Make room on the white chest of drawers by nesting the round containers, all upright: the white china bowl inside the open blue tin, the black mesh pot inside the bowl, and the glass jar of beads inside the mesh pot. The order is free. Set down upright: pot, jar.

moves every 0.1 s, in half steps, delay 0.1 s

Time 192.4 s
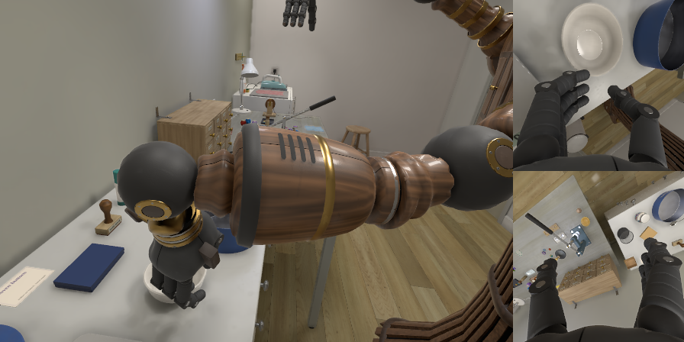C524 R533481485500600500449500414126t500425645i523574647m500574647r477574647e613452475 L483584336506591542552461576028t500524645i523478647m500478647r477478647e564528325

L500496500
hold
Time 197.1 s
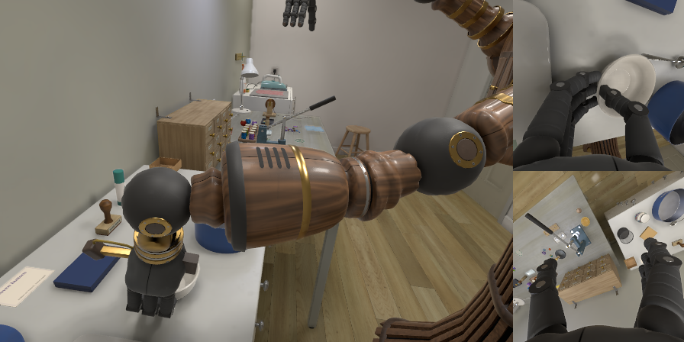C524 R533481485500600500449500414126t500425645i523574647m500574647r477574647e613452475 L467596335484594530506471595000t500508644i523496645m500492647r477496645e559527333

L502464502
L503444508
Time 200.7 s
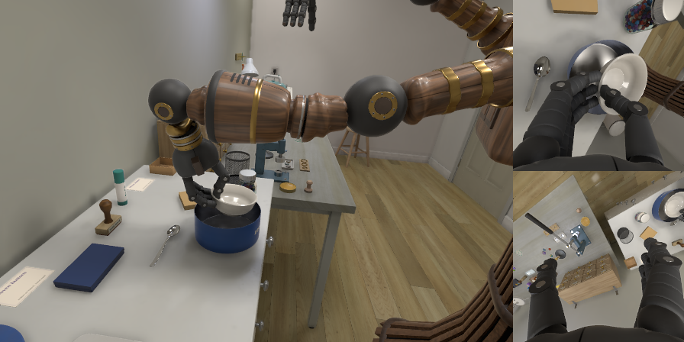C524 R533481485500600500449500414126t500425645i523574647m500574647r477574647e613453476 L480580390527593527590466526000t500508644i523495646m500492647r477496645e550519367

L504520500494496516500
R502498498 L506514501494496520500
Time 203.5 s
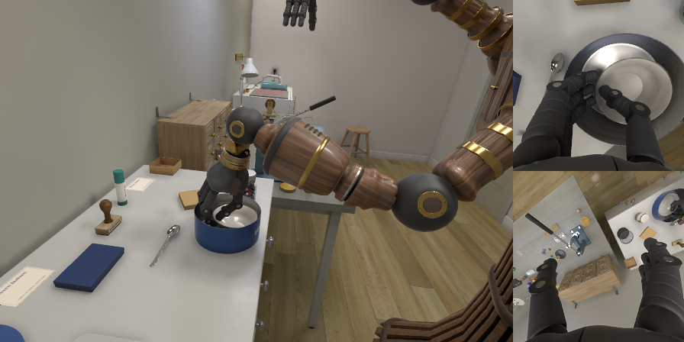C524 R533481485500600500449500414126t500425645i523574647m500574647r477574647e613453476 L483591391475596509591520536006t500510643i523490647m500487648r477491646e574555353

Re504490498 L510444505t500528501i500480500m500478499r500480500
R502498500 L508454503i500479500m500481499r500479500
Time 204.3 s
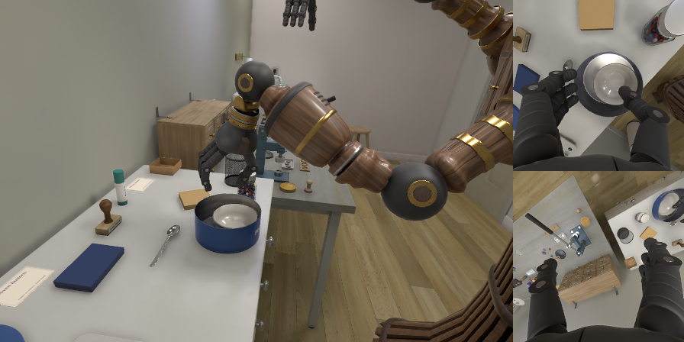C524 R533481485500600500449500414126t500425645i523574647m500574647r477574647e613452475 L487570398477596513592517536063t500541645i523460647m500460647r477461647e570551357

R502498500 L534490584523504492500
L534498584523504492500
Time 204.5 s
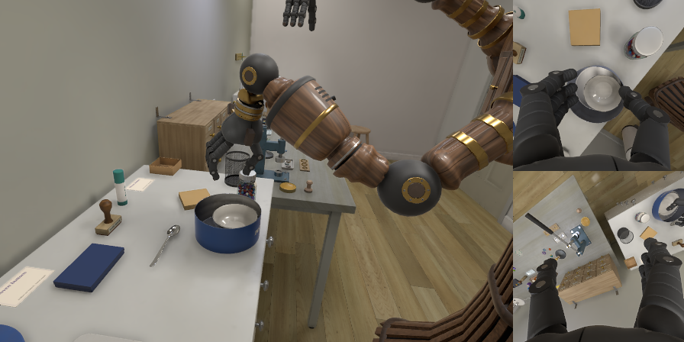C524 R533481485500600500449500414126t500425645i523574647m500574647r477574647e613451475 L490567407479595521592513536064t500541645i523460647m500460647r477460647e570552360

L532504582523504494500
Re498506502 L527508571519504494500
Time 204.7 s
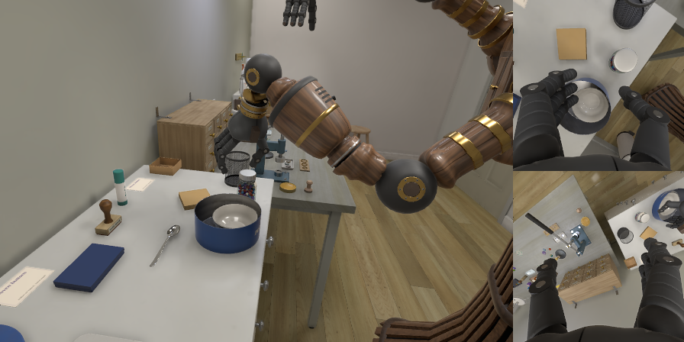C524 R533481485500600500449500414126t500425645i523574647m500574647r477574647e613451475 L494567417482594529593507535064t500541645i523460647m500460647r477460647e571553364

L523510554513504495500
R500500498 L517514534508502499500
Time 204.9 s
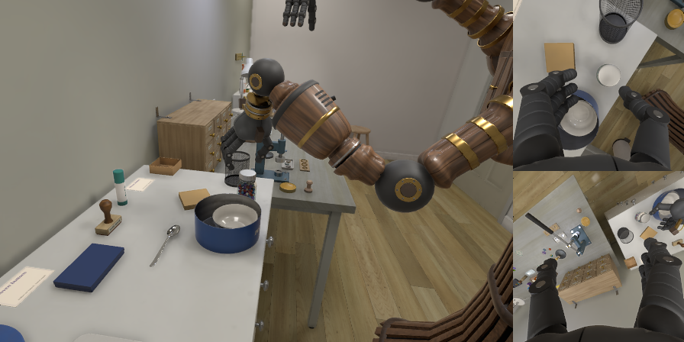C524 R533481485500600500449500414126t500425645i523574647m500574647r477574647e613452475 L497568425485592536594502534064t500541645i523460647m500460647r477460647e573554368

Re502492498 L510516519
L505508509
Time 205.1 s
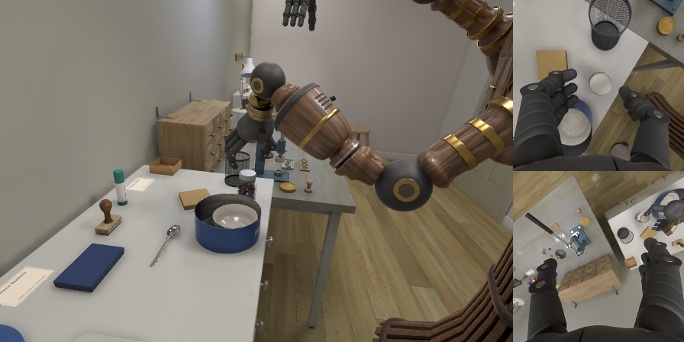C524 R533481485500600500449500414126t500425645i523574647m500574647r477574647e613453475 L499570429486591539594500534064t500541645i523460647m500460647r477460647e574556370

hold
hold
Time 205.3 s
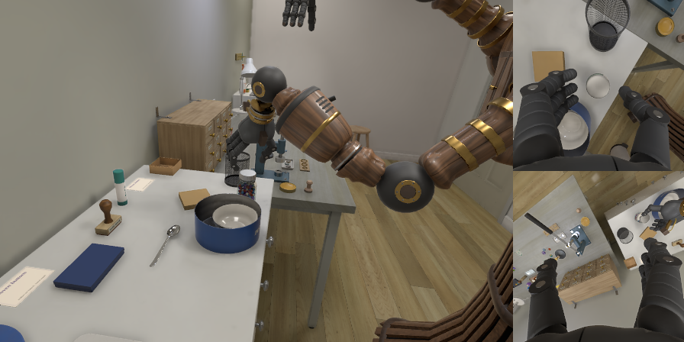C524 R533481485500600500449500414126t500425645i523574647m500574647r477574647e613451475 L499571430486591540594500533064t500541645i523460647m500460647r477460647e575556371

L500500502
hold
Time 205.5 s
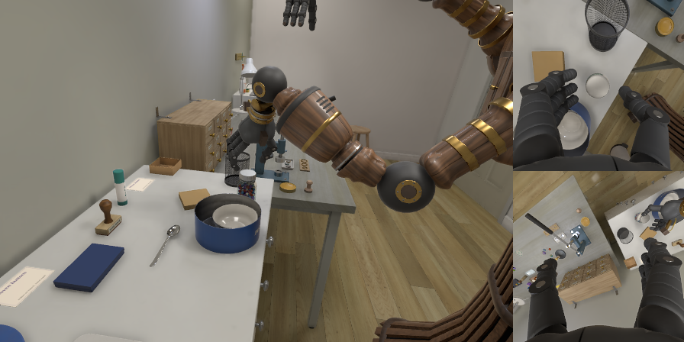C524 R533481485500600500449500414126t500425645i523574647m500574647r477574647e613451475 L500571430486591540594500533064t500541645i523460647m500460647r477460647e575556371

hold
hold
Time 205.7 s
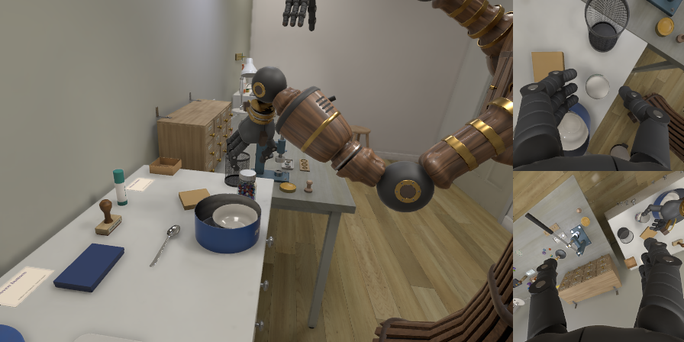C524 R533481485500600500449500414126t500425645i523574647m500574647r477574647e613451475 L499571431486591540594500533064t500541645i523460647m500460647r477460647e575556371

hold
hold
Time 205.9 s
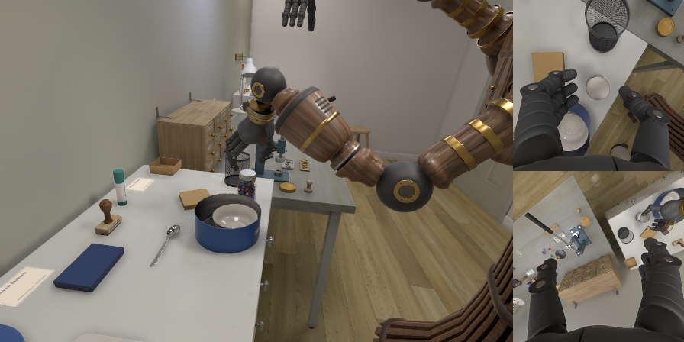C524 R532482486500600500449500414126t500425645i523574647m500574647r477574647e614451475 L499571431486591540594500533064t500541645i523460647m500460647r477460647e576556371

L502498496
R496500500
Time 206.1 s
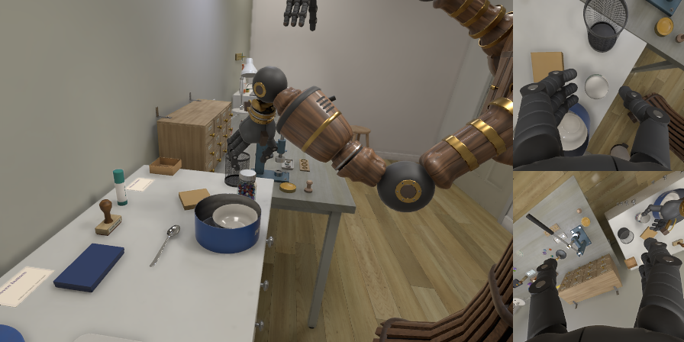C524 R534481485500600500449500414126t500425645i523574647m500574647r477574647e614451475 L500571431486591540594500533064t500541645i523460647m500460647r477460647e576556371

R496504500 L496502498
hold
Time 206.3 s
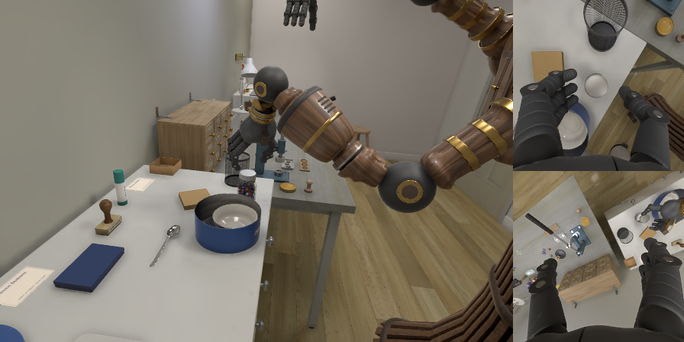C524 R533481485500600500449500414126t500425645i523574647m500574647r477574647e612454476 L500571430486591540594500533064t500541645i523460647m500460647r477460647e576556371

R504498498 Lt500502500i500497500m500498500r500496501
Lt500511502i500486501m500490502r500485501
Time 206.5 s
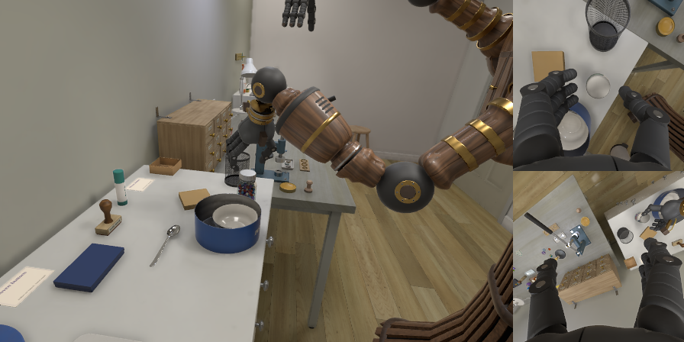C524 R532482485500600500449500414126t500425645i523574647m500574647r477574647e612454476 L499571430486591540594500534064t500541645i523460647m500460647r477460647e575556370

Lt500522503i500460496m500478502r500460496
Lt500529500i500449488m500473500r500450487
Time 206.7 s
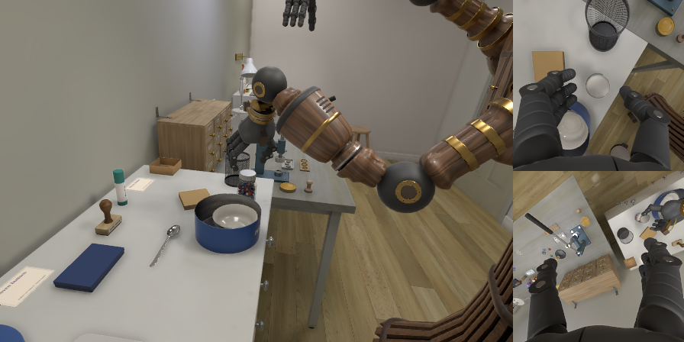C524 R533481485500600500449500414126t500425645i523574647m500574647r477574647e612454476 L500571430486591540594500533069t500544646i523456647m500457647r477455648e575556370

R500500502 Li500460485m500477498r500460485
Li500480489
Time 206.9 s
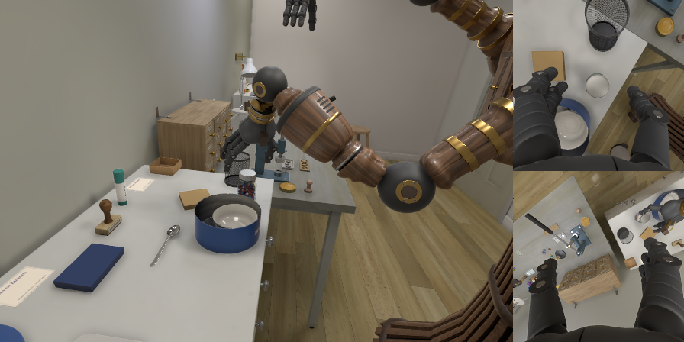C524 R533481485500600500449500414126t500425645i523574647m500574647r477574647e612454476 L500571430486591540594500533103t500560648i523423645m500439649r477424644e575556370

Lt500509498i500488491r500491494
Lt500506498i500492494r500494495
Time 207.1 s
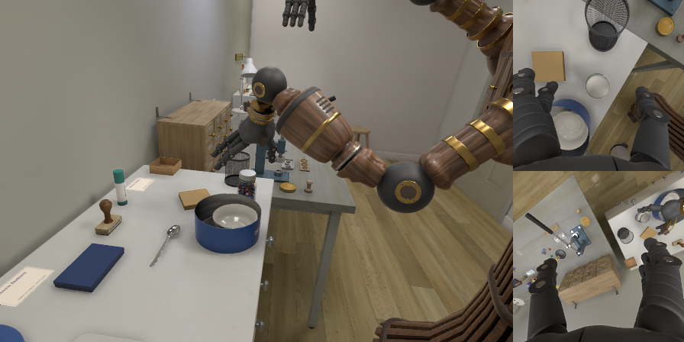C524 R533481485500600500449500414126t500425645i523574647m500574647r477574647e612453476 L500571430486591540594500533124t500570646i523406635m500428647r477405635e576556371

Lr500495496
L500502500t500492500m500508500r500496497
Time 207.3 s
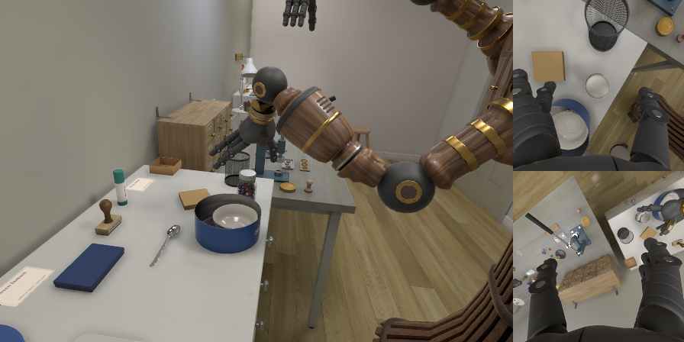C524 R533481485500600500449500414126t500425645i523574647m500574647r477574647e612453476 L500571430486591540594500533126t500574645i523399631m500427647r477402632e576556371

L500508500t500488500m500511500r500497498
L500512500t500489500m500511500
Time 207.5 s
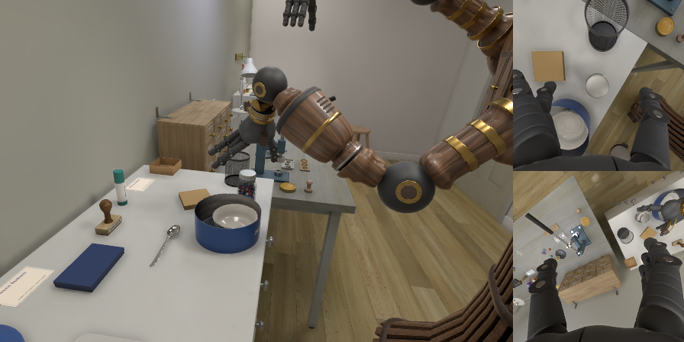C524 R533481485500600500449500414126t500425645i523574647m500574647r477574647e613453476 L500571430486591540594500533126t500573645i523397629m500429647r477399630e576556371

L502512500t500491499m500510499
L502512500t500493499m500510499
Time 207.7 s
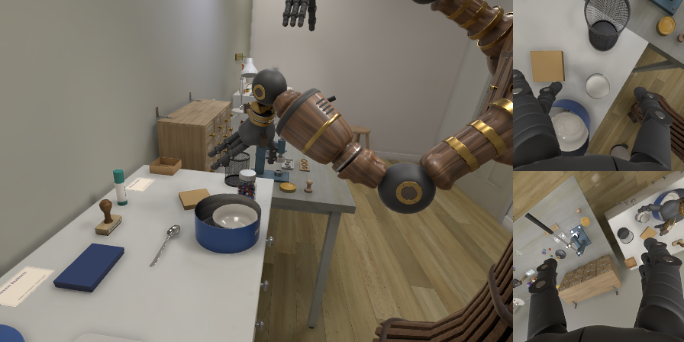C524 R533481485500600500449500414126t500425645i523574647m500574647r477574647e613452475 L500573430486591540594500533109t500565646i523397629m500437647r477397629e576557370

L500512500t500494500m500511500
L500512498t500494500m500512500
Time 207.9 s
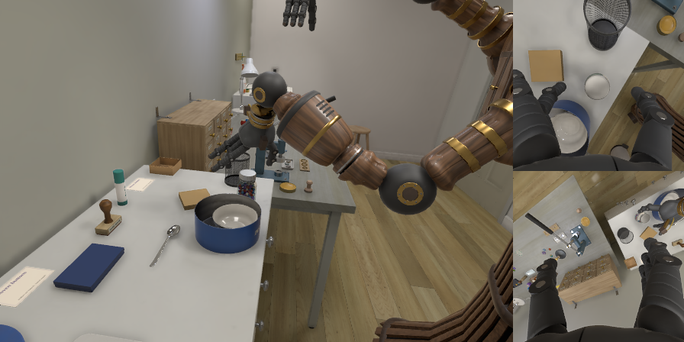C524 R533481485500600500449500414126t500425645i523574647m500574647r477574647e613452475 L500574430486591540594500533098t500560645i523397629m500444647r477397629e577557370

L500512498t500493500m500512500
L500512500t500492500m500505500
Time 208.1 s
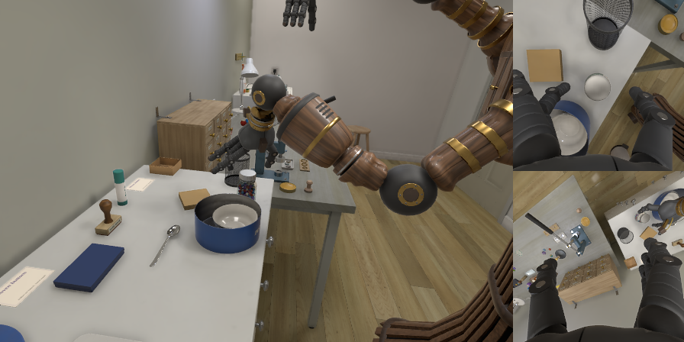C524 R533481485500600500449500414126t500425645i523574647m500574647r477574647e613452475 L500575430486591540594500533089t500557645i523397629m500451647r477397629e577558370

L502512500t500491500m500505500
L502512500t500491500
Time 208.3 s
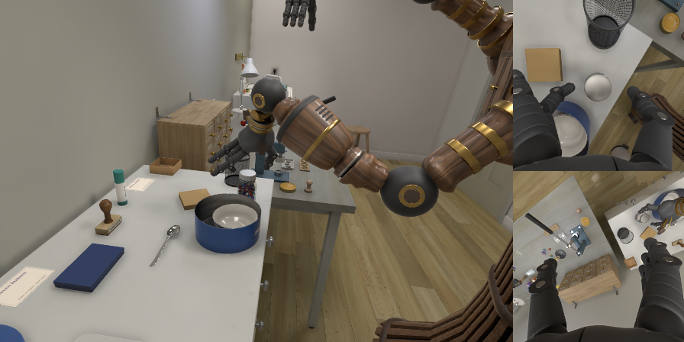C524 R533481485500600500449500414126t500425645i523574647m500574647r477574647e613452475 L500577430486591540594500533079t500553645i523397629m500456647r477397629e577558370

L500512500t500491500m500503500
L500512500t500501500m500505500
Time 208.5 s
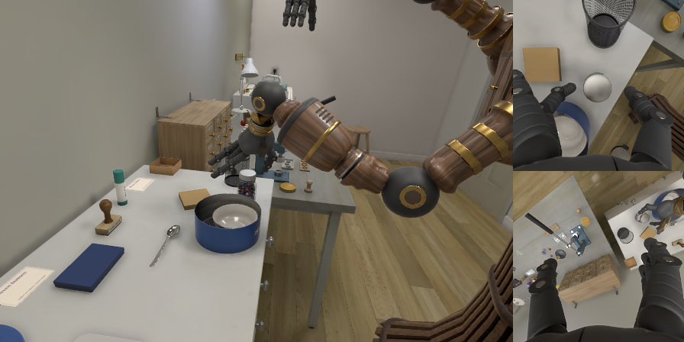C524 R533481485500600500449500414126t500425645i523574647m500574647r477574647e613452475 L500578430486591540594500533073t500549645i523397629m500458647r477397629e578559370

L502512498t500495499i500502502m500515498r500503502
L502508498t500498500i500500499m500500499r500501500
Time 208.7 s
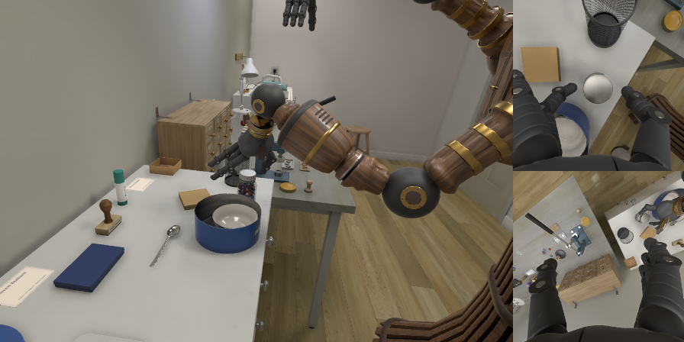C524 R533481485500600500449500414126t500425645i523574647m500574647r477574647e613452475 L500580430486591540594500533068t500545645i523397629m500460647r477397629e578559370

Lt500496499m500496500r500499499
Lt500498500i500498498
